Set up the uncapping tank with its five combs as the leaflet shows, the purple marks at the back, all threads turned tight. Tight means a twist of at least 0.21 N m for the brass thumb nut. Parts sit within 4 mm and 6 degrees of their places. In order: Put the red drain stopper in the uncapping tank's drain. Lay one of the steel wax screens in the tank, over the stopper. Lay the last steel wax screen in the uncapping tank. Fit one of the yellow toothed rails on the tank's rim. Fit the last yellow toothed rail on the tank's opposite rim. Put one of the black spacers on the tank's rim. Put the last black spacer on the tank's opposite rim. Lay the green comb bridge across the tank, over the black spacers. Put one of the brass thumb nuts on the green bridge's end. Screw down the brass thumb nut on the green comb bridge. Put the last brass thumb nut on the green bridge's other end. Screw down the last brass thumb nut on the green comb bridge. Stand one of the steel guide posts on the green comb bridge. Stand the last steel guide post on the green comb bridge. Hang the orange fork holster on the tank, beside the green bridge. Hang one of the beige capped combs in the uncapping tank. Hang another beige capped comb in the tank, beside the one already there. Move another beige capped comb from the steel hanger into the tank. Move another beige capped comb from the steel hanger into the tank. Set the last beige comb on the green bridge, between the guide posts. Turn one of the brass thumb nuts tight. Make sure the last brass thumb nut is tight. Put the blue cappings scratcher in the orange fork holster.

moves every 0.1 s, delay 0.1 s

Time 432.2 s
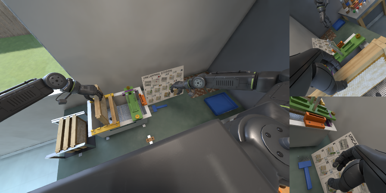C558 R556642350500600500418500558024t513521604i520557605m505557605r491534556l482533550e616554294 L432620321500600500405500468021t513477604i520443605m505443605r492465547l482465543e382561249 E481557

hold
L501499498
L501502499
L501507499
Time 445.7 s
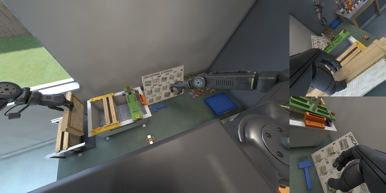C558 R556642350500600500418500558024t513521604i520557605m505557605r491534556l482533550e616554294 L404615307500600499405499468021t511477604i520443605m505443605r491464547l482465543e376559231 E481557

L549488525
L542492521e508499531
L534496517
L521503510
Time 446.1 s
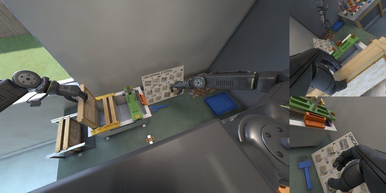C558 R556642350500600500418500558024t513521604i520557605m505557605r491534556l482533550e616553294 L420612316500600500405500469021t512477604i520443605m505443605r491464547l482465543e378559241 E481557

L510508504
L502509499
L500505498
L500501498
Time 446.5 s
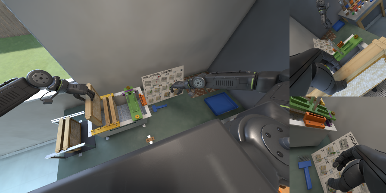C558 R556642350500600500418500558024t513521604i520557605m505557605r491534556l482533550e616554294 L424615318500600500405500469021t512477604i520443605m505443605r491464547l482465543e379561243 E481557

hold
hold
hold
L500497498
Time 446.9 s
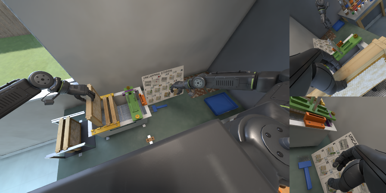C558 R556642350500600500418500558024t513521604i520557605m505557605r491534556l482533550e616554294 L424616318500600500405500469021t512477604i520443605m505443605r491464547l482465543e379561243 E481557

L499498498
L497499498
L496500498
L496501498500499500500
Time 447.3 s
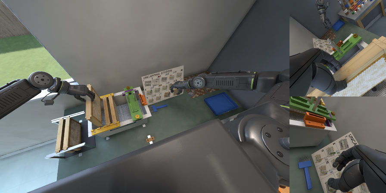C558 R556642350500600500418500558024t513521604i520557605m505557605r491534556l482533550e616554294 L423617318500600500405500469021t512477604i520443605m505443605r491464547l482465543e379562243 E481557

L496502498
L498504498
L499505498
L500504498
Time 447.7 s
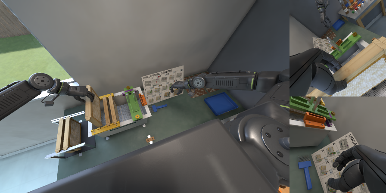C558 R556642350500600500418500558024t513521604i520557605m505557605r491534556l482533550e616554294 L422619318500600500405500468021t512477604i520443605m505443605r491464547l482465543e379563243 E481557

L500503498
L500503499
hold
hold
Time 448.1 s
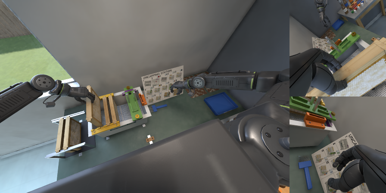C557 R556642350500600500418500558024t513521604i520557605m505557605r491534556l482533550e616554295 L422620318500600500405500468021t513477604i520443605m506443605r491464547l482465543e379563243 E481557

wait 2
L499499501
L499498501
L499496501
L499494501
L500492500
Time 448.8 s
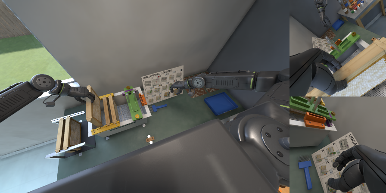C558 R556642350500600500418500558024t513521604i520557605m505557605r491534556l482533550e616554295 L422619318500600500405500468021t513477604i520443605m506443605r491464547l482465543e379563243 E481557

L500491499
L501490498
L501489498
L501490498
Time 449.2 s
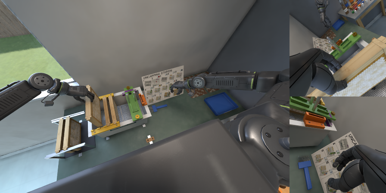C558 R556642350500600500418500558024t513521604i520557605m505557605r491534556l482533550e616554293 L422617318500600500405500468021t513477604i520443605m505443605r491464547l482465543e379562242 E481557

L500492498
hold
hold
hold
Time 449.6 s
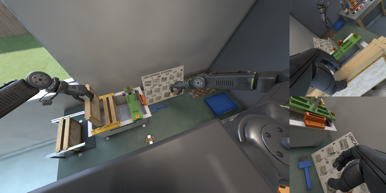C558 R556642350500600500418500558024t513521604i520557605m505557605r491534556l482533550e616554294 L422616318500600500405500468021t513477604i520443605m505443605r491464547l482465543e379562242 E481557

hold
hold
hold
hold
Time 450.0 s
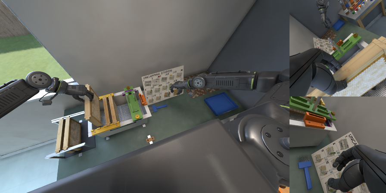C558 R556642350500600500418500558024t513521604i520557605m505557605r491534556l482533550e616554294 L422616318500600500405500468021t513477604i520443605m505443605r491464547l482465543e379562242 E481557

L500496498
hold
hold
hold
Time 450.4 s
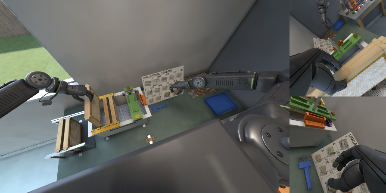C558 R556642350500600500418500558024t513521604i520557605m505557605r491534556l482533550e616554294 L422616318500600500405500468021t513477604i520443605m505443605r491464547l482465543e379562242 E481557

L501498499500499500500
L501500499
L501502499
L501503499501499500500
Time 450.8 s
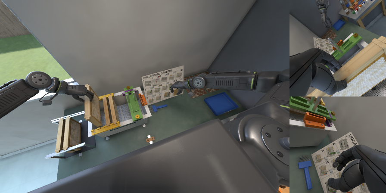C558 R556642350500600500418500558024t513521604i520557605m505557605r491534556l482533550e616554294 L422616318500600500406500467021t513477604i520443605m505443605r491464547l482465543e379562242 E481557

L500504499
L500505498
L500504498
L501503498
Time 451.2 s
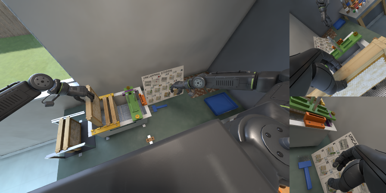C558 R556642350500600500418500558024t513521604i520557605m505557605r491534556l482533550e616554294 L422619318500600500406500466021t513477604i520443605m505443605r491464547l482465543e379563242 E481557

L501502499
L501501499
hold
L500498498
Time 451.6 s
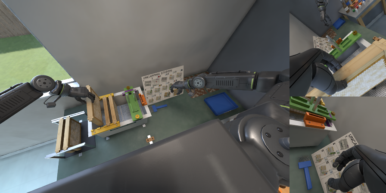C558 R556642350500600500418500558024t513521604i520557605m505557605r491534556l482533550e616554294 L422621318500600500406501466021t513477604i520443605m505443605r491464547l482465543e379564242 E481557

L500498498
hold
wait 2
Lt502474490
L500496499
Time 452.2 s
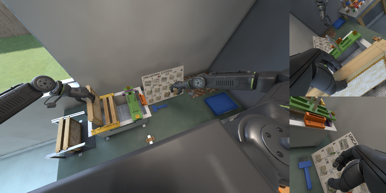C558 R556642350500600500418500558024t513521604i520557605m505557605r491534556l482533550e616554294 L422621318500600500406500466021t513477604i520443605m505443605r491464547l482465543e379564242 E481557

L500494499
L501492498
L501491498
L501490498
L500490498
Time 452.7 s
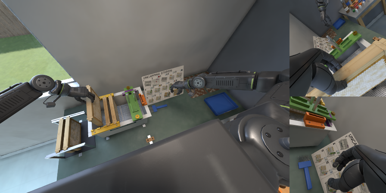C558 R556642350500600500418500558024t513521604i520557605m505557605r491534556l482533550e616554294 L422619318500600500406500466021t512477604i520443605m505443605r491464547l482465543e379563242 E481557

L500489499
L500490499
L500491499
hold
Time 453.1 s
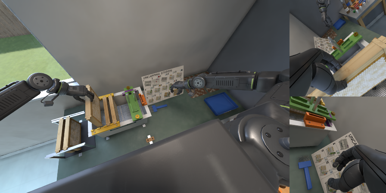C558 R556642350500600500418500558024t513521604i520557605m505557605r491534556l482533550e616554294 L422617318500600500406501466021t512477604i520443605m505443605r491464547l482465543e379562242 E481557

L501494498
Le500496502
hold
L500497498
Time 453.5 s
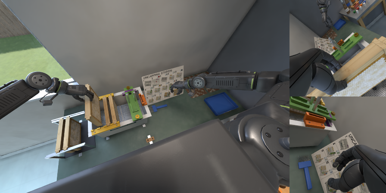C558 R556642350500600500418500558024t513521604i520557605m505557605r491534556l482533550e616554294 L422616318500600500406501466021t512477604i520443605m505443605r491464547l482465543e379561242 E481557

hold
hold
hold
L501498498
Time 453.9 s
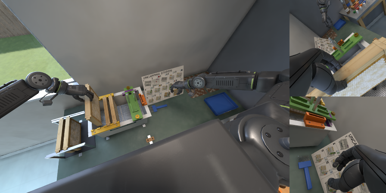C558 R556642350500600500418500558024t513521604i520557605m505557605r491534556l482533550e616554294 L422616318500600500406501466021t512477604i520443605m505443605r491464547l482465543e379561242 E481557

L501500497
L501501497
L501503497500499500500
L500503498
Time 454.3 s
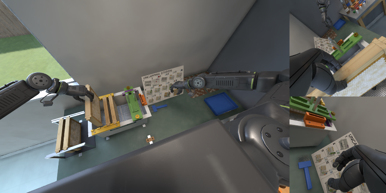C558 R556642350500600500418500558024t513521604i520557605m505557605r491534556l482533550e616554294 L422617318500600500406500466021t512477604i520443605m505443605r491464547l482465543e379562242 E481557

L500504498
L500504498
L501503498
L501502499
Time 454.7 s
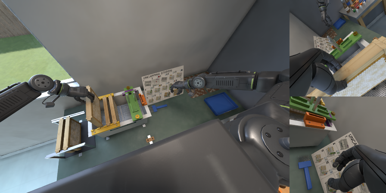C558 R556642350500600500418500558024t513521604i520557605m505557605r491534556l482533550e616554294 L422620317501600500406500465021t512477604i520443605m505443605r491464547l482465543e379563242 E481557

L501500499
L500499499
L500498498
hold
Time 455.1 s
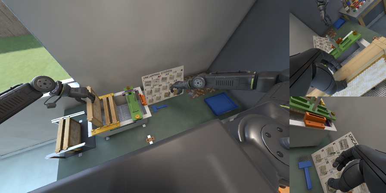C558 R556642350500600500418500558024t513521604i520557605m505557605r491534556l482533550e616554294 L422621318500600500406500465021t512477604i520443605m505443605r491464547l482465543e379563242 E481557

hold
hold
L501499499
L501501499
L501506499
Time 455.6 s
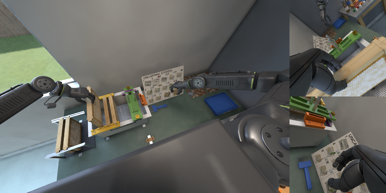C558 R556642350500600500418500558024t513521604i520557605m505557605r491534556l482533550e616554294 L422621318500600500406500465021t512477604i520443605m505443605r491464547l482465543e379564242 E481557

L501511498
L501518498
L502523499
L502529499
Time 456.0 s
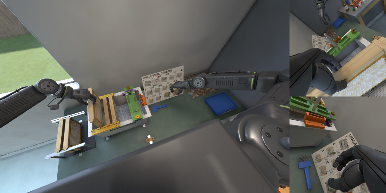C558 R556642350500600500418500558024t513521604i520557605m505557605r491534556l482533550e616554294 L422627318501600500406501465021t512477604i520443605m505443605r491464547l482465543e380567243 E481557

L502532499e506513507
L502534499e507513509
L502533499
L502530499
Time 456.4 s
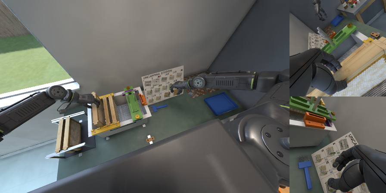C558 R556642350500600500418500558024t513521604i520557605m505557605r491534556l482533550e616554294 L423640318501600500406501465021t512477604i520443605m505443605r491464547l482465543e383572245 E481557

L502527498
L501522499
L501517499
L501512499
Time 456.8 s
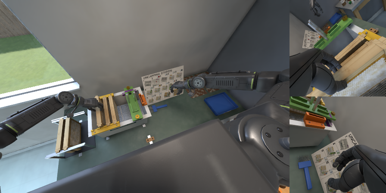C558 R556642350500600500418500558024t513521604i520557605m505557605r491534556l482533550e616554294 L423650318501600500406501465021t512477604i520443605m505443605r491464547l482465543e385577247 E481557

L501508499
L501504499
L500501498
hold
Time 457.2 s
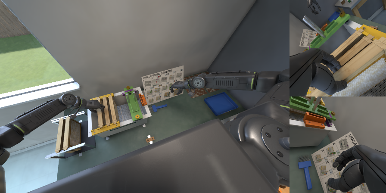C558 R556642350500600500418500558024t513521604i520557605m505557605r491534556l482533550e616554294 L423654318501600500406501465021t512477604i520443605m505443605r491464547l482465543e386579247 E481557

hold
hold
hold
L501497499
